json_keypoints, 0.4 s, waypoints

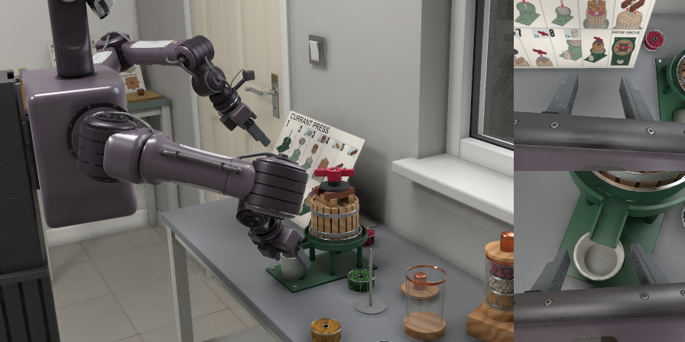R 478 -32 49, 51 30 -81, 51 -86 0, 73. L 514 241 265, 62 1 -79, 3 -100 0, 50. Base. Camera -62 -1411 769, 30 90 -32, 94 -34 -5
{"right": {"points": [417.3, -68.0, 146.0, 454.7, 7.8, 49.0, 501.8, -72.5, 49.0]}, "left": {"points": [440.0, 239.8, 359.8, 514.7, 206.5, 265.4, 513.0, 276.0, 265.1]}, "base": [0.0, 0.0, 0.000]}

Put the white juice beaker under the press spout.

{"right": {"points": [393.2, -78.9, 191.5, 432.3, -3.8, 94.5, 477.6, -85.2, 94.5]}, "left": {"points": [440.0, 239.6, 359.9, 514.7, 206.3, 265.4, 512.9, 275.8, 265.1]}, "base": [0.0, 0.1, 0.000]}
